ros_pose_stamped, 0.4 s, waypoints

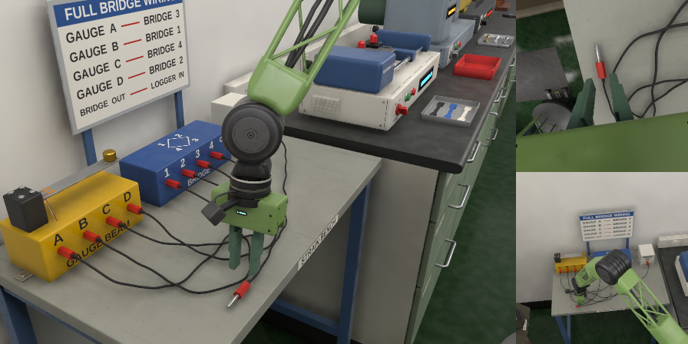R 888 242 40, 7 16 -99, 93 -37 0, 25. Base. Camera 831 842 542, 5 -88 -47, -100 -5 0
pose: {position: {x: 0.8876, y: 0.2421, z: 0.0403}, orientation: {x: -0.826, y: -0.558, z: -0.071, w: 0.046}}
gripper: {position: 0.0246}
base: {forward: 0.0000, left: 0.0000, turn_left: 0.000}

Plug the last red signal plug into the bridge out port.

pose: {position: {x: 0.8969, y: 0.2638, z: 0.0105}, orientation: {x: -0.842, y: -0.532, z: -0.074, w: 0.047}}
